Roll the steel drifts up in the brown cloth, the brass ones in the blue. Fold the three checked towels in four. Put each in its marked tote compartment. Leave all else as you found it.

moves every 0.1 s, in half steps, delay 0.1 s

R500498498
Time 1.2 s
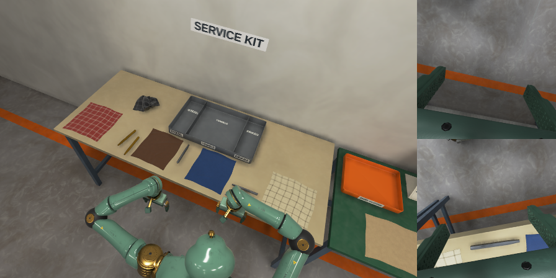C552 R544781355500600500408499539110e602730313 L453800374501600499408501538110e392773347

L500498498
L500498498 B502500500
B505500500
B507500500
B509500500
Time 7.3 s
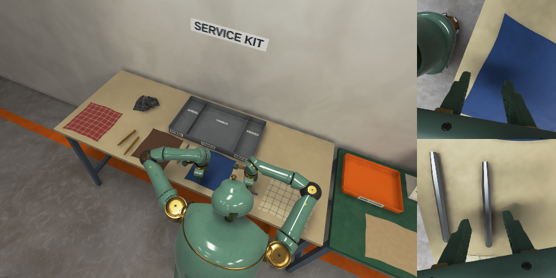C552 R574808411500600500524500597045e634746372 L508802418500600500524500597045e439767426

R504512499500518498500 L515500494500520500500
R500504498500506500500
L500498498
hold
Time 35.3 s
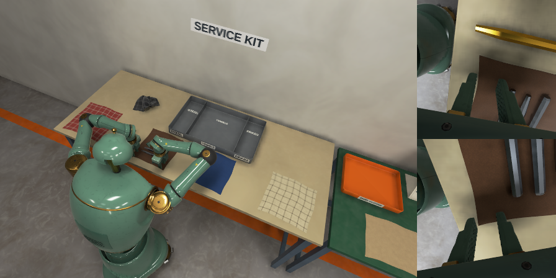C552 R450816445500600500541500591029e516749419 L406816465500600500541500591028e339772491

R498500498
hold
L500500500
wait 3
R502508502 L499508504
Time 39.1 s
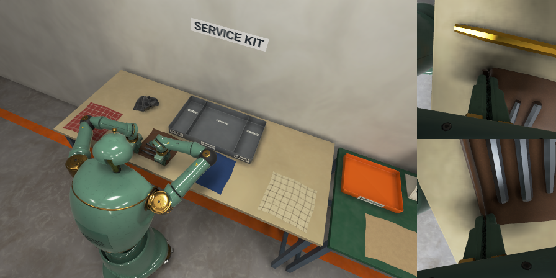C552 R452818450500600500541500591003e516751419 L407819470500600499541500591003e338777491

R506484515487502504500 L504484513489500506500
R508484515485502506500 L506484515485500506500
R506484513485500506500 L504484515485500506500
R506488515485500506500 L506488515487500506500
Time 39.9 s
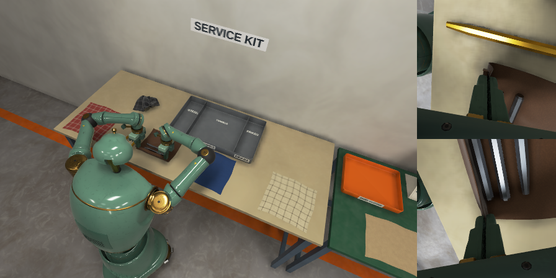C552 R455812457492598481540520589002e514751421 L409813477493598481540520589002e342772492

R507502517485500506500 L505502517487500506500
R507504517485500506500 L507504519485500506500
R507504517487500504500 L507504517487500506500
R504502511491500503500 L502502511493500505500
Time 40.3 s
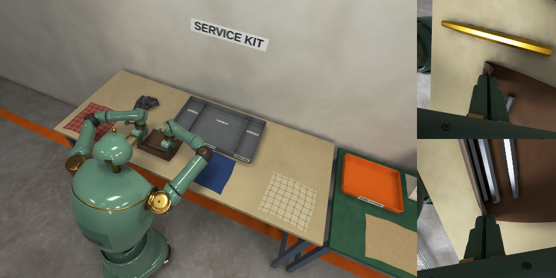C552 R457812461487595470539532586002e511752424 L411814481489595470539532586002e346772492

L500500502
L498498498500500500500
hold
L500500500
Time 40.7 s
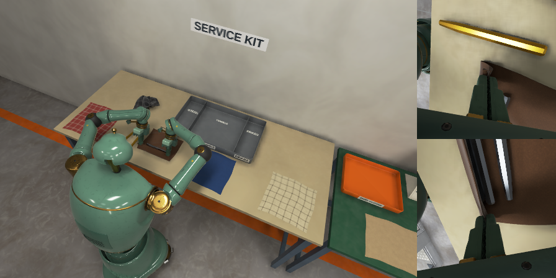C552 R457813463486593467539536585002e510753426 L412814483487593467539536585002e348772492

hold
hold
hold
R502502502496500501500 L499500504
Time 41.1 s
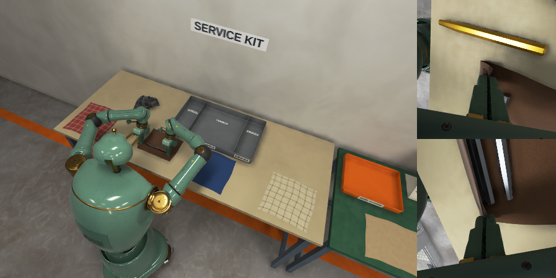C552 R457813463486593467539536585002e510753426 L412814483487593467539536585002e348772492

R505504507491500503500 L503502509
R504506511491500505500 L504504511498500502500
R504506511491500505500 L502504511
R505506509491500503500 L502504511
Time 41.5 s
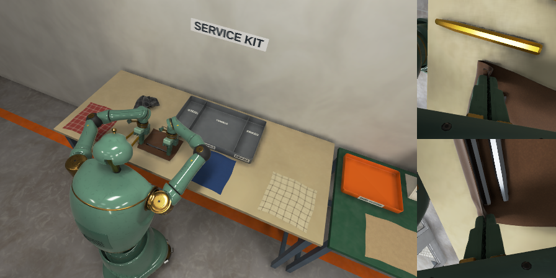C552 R458814465484591462538541583002e508754427 L412815484486593466538537585002e349772492

R505504509489500502500 L502504511
R504504511491500503500 L505504509498500502500
R505504509493500503500 L505502509
R505502509493498503500 L503502509
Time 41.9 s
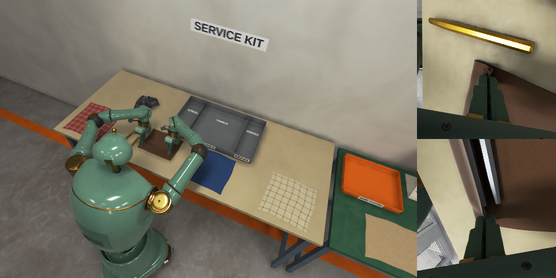C552 R459815467482588456537548580002e505756430 L413816487486593465538538584002e350773492

R503502509494500501500 L502502511
R503504509492500501500 L502504511
R505504507493500503500 L503504509498500502500
R503500505496500501500 L501502504
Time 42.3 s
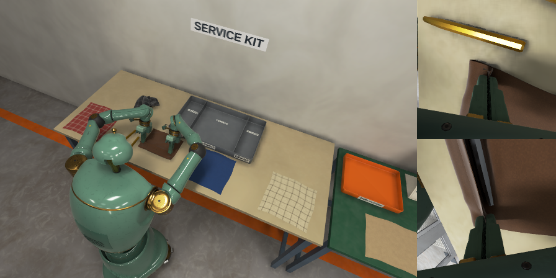C552 R460816469480585451535553577003e502757432 L414817489486592464538538584002e352773492

L500498502
hold
hold
R502498502502500500510 L502498502500500500510
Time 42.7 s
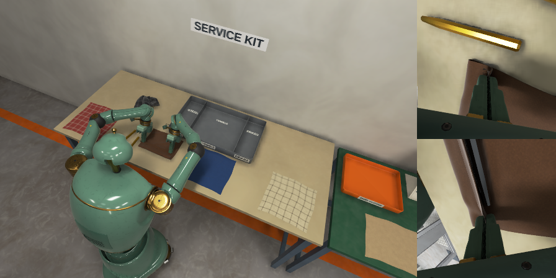C552 R460816470479584450535554576003e501757433 L414817490485592463538539584002e353773492

R503498505502500500518 L503498507500500500518
R503496507 L503498507
R503496509502500498505 L503498507502500500505
R503496509505500497500 L503498509
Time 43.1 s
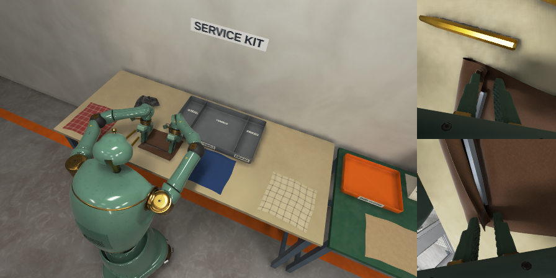C552 R461816471479584450535554577021e500757433 L415817491485592463538539584020e354773492

R505498509507500497505 L505498509502500498505
R504498511509500495500 L504498511e506508499
R504496511509500495500 L503498509
L501498504502502500500
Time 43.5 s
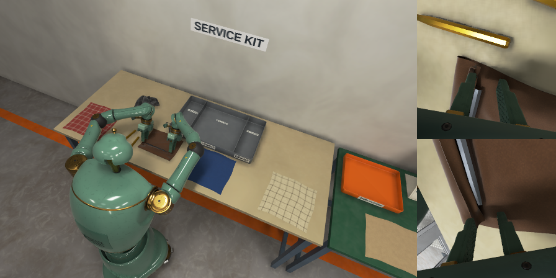C552 R462815473482587454537549579031e500756433 L416817494486592464538538584030e355773492

R500498500502500500500
L500498500
hold
R500498498502500498500 L500496498502498498500
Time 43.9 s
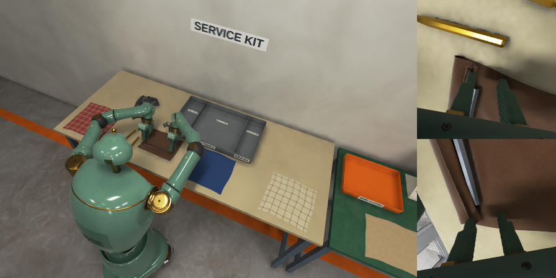C552 R462815474482588456537547580031e500756433 L416816494485593465539538584030e355773492

R499492496515500494500 L499490496511498494500
R495486493528500488500 L497484491520500491500
R493480491532500487500 L498478489524500490500
R493482491534500487500 L498480489526500490500
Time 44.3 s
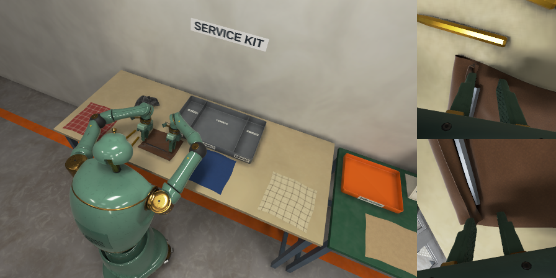C552 R462814474487593466539536585031e504753430 L416815494489596473539529587030e352773492

R492490487532500489500 L496488485526500490500
R491498480528500488500 L495498481526500490500
R489502478528498488500 L491502478526500490500
R490504476528498488500 L491502478524500490500
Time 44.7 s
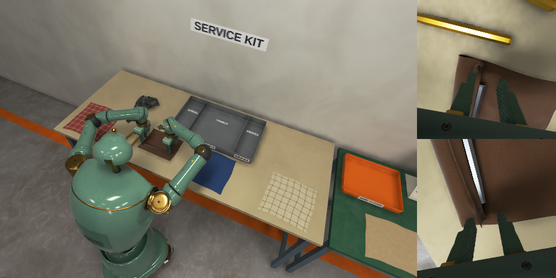C552 R460812471496599490541511590031e510749424 L415812491497600492541508591030e346773492

R492502476528500490500 L493502479524500490500
R491500478526500490500 L493502479524500492500e484512499
R494500487515500494500e501488492 L496502485513500494500
Re499488496 L499500496
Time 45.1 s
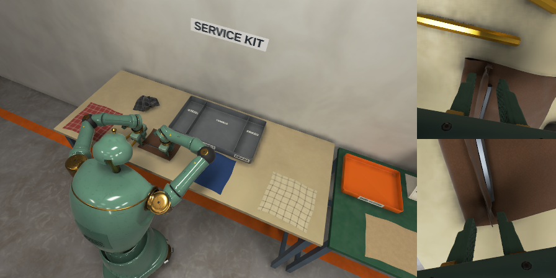C552 R458813466505599511541488591031e514747419 L414813486505599511540488591030e341775491

R500500498500500500500 L498498500500502500500
R500500498
hold
hold
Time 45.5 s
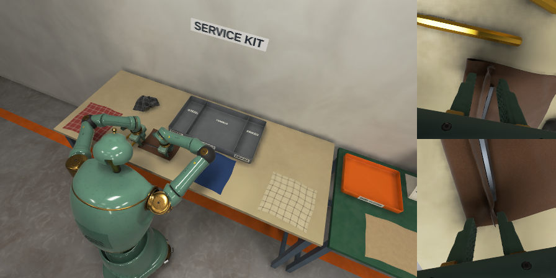C552 R458813466505599513541486590031e514746419 L413813486506599513541486590030e341776491

hold
R502508502 L502508502
R503516505 L501516504
R505518505 L503520507
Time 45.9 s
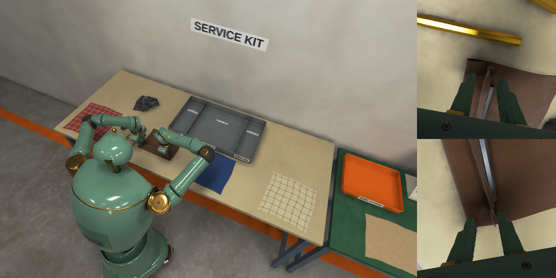C552 R458813466505599513541486590031e513746419 L413814486506599513541486590030e341776491

R505516507 L503518507
R506510511 L504510511
R507504517 L505502517
R507502519 L507500519
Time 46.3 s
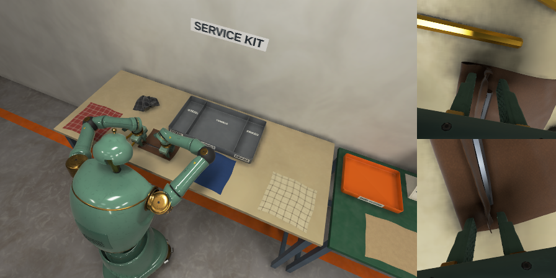C552 R459817468505599513541486590031e514748420 L414818488506599513541486590030e341780491

R507500519 L509502520
R509500520 L509502520
R509502520 L507500519
R507502517 L507500517
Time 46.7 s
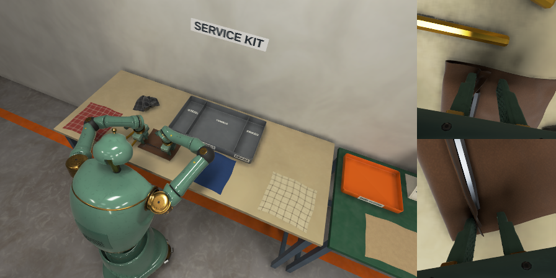C552 R461817472505599513541486590031e513749421 L416818492506599512541486590030e343781491

R506502515 L506502513
R504504513 L506504513
R504504513 L506504513
R506504513 L504504513
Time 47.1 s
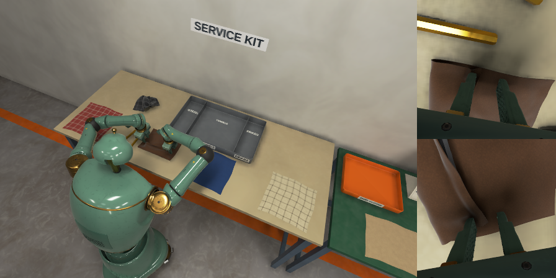C552 R463818476505599513541486590031e512750422 L418819496506599512541486590030e344782491

R506504513 L504504513
R507502519 L507502519
R510496526 L510496526500498502500
R514480528498500502500 L514480528497498504500
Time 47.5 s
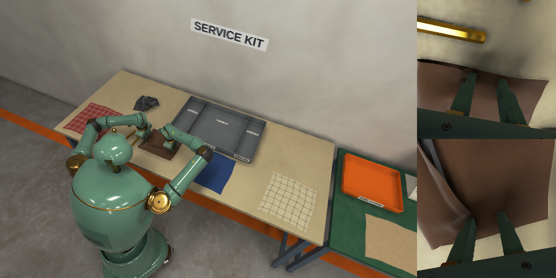C552 R464819480505599513541486590031e511751423 L419820500506599512541486590030e346783491

R516464527493500503500 L516464527493500503500
R516456527491500503500 L514456527493500503500e528474502
R516456525493500503500 L512458524494500501500
R510472516 L508474515496500501500
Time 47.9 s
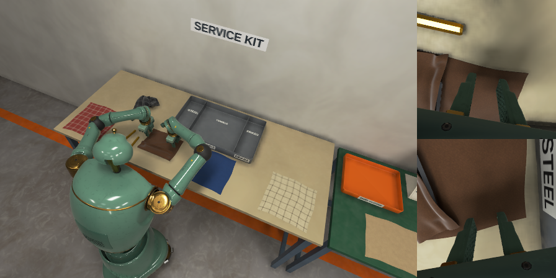C552 R468813486503600508541491591031e509749425 L422814506503600508541491591030e351778492

L503488505
L500498500
R500500498500500500500
hold
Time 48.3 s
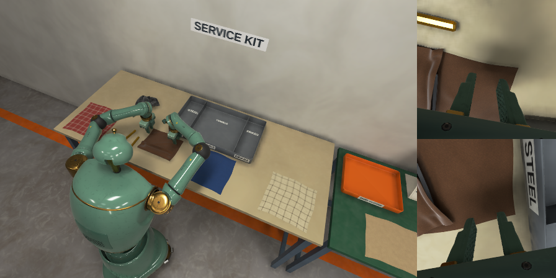C552 R469809488502600507541493591031e507747425 L423810508502600506541493591030e354776492

hold
R505506509498500500497 L506506511496500501497
R511514520496500501494 L514514527491500505495
R514518525493500503500 L517518531489500504500
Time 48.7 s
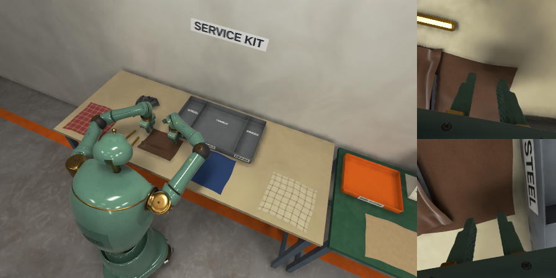C552 R469810489502600506541493591029e507748426 L424811509502600505541494591028e355776492

R512516524494500501500 L517516531489500504497
R511514522496500501500 L515514531489500504500
R511516520496500501500 L514516528491500505500
R508518513 L509518518496500501500
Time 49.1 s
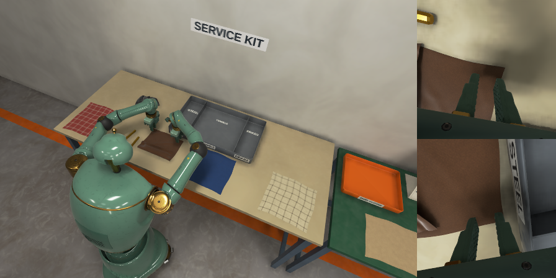C552 R472814494501600501541499591025e504751429 L428815516498600496541505591022e364777491

R503518507500500500497 L503518507
R500518500 L500518500
R500518500 L500518500500500500500
R500514500 L500514500
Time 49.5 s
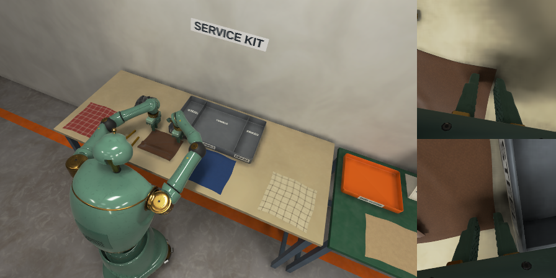C552 R473818496500600500541500591022e502754431 L429819519498600494541507591022e367779490

R498508498 L500508500
R498504498 L498506498
R500504498 L500504498
L500504498
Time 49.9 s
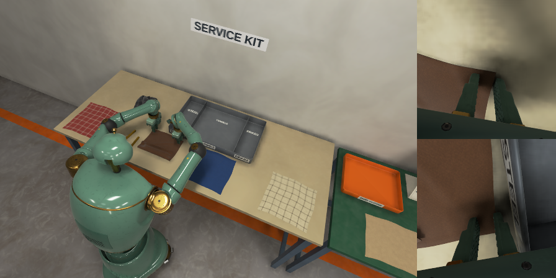C552 R473821496500600500541500591022e503756431 L429822519498600493541507591022e367781490

hold
hold
R500502498500500500496 L498504498500500500496
R498502498500500500490 L499504496500500500491
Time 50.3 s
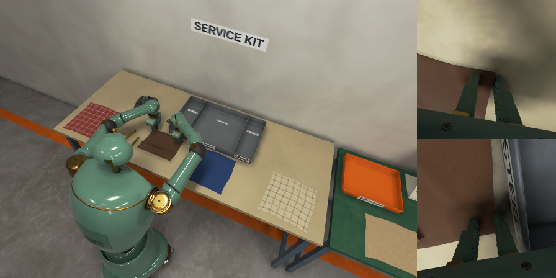C552 R473821496500600500541500591022e503756431 L429822519498600494541506591022e367781490

R499502496
R499502496500500500497 L499502496500502500496
R499502494 L497502493
R499502496498500500497 L497502493500500500497
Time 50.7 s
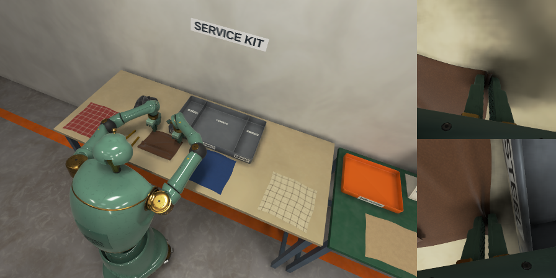C552 R473821496500600501541499591007e503756431 L429822518498600495541506591009e366782490

R499502496
R499502496 L499504496
R499502494
L499502496502500500495
